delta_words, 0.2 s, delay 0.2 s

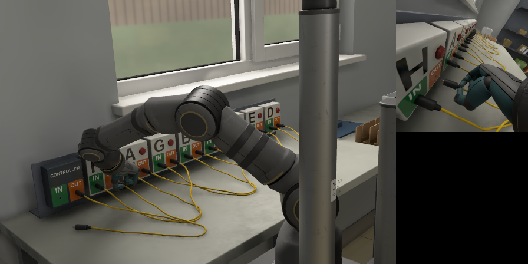R -226 442 1127, -25 91 34, 80 0 60, 0, tips 14 30 90, 16 44 92, 5 37 54. Base. Camera 487, -2 25 97, 100 6 0

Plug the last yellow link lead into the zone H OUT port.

R left 2 away 2 tipaway 0 open 1t501505498i501495498m500501499 B500500500
